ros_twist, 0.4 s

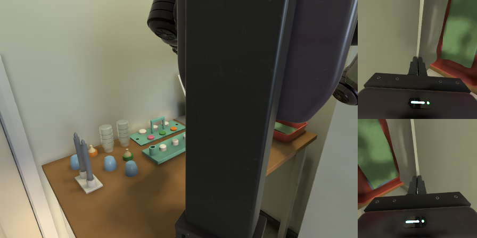R 740 -49 189, 66 -26 -71, 66 -26 71, 2. L 798 96 189, 66 -26 -71, -66 26 -71, 2. Base. Camera -460 -103 556, 79 46 -41, 50 -87 -1

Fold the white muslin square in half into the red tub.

right_twist: {linear: {x: -0.001, y: -0.001, z: -0.088}, angular: {x: 0.00, y: 0.00, z: 0.00}}
right_gripper: {position: 0.000}
left_twist: {linear: {x: 0.000, y: 0.000, z: -0.087}, angular: {x: 0.00, y: 0.00, z: 0.00}}
left_gripper: {position: 0.000}
cmd_vel: {linear: {x: 0.000, y: 0.000}, angular: {z: 0.000}}
